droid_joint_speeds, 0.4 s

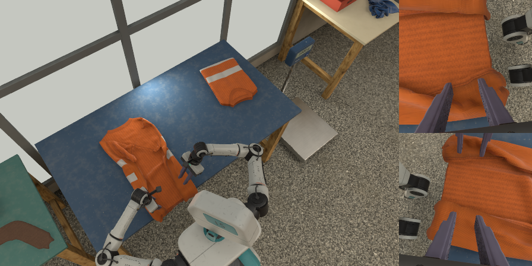R joints 68 42 -59 111 -88 87 -26, 422 -80 86, 0 44 -90, 100 1 0, 34. L joints 67 41 -64 114 -97 92 -22, 413 108 35, 1 -25 -97, -100 -1 0, 46. Torso joints 273. Base. Camera -91 250 1684, 38 -32 -87, -60 -80 3

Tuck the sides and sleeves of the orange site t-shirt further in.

[0.00, 0.00, 0.00, 0.00, 0.00, 0.00, 0.00, 0.74, -0.03, 0.00, -0.02, 0.00, -0.04, -0.03, -0.01, 0.64, 0.000, 0.000, 0.000, 0.000]
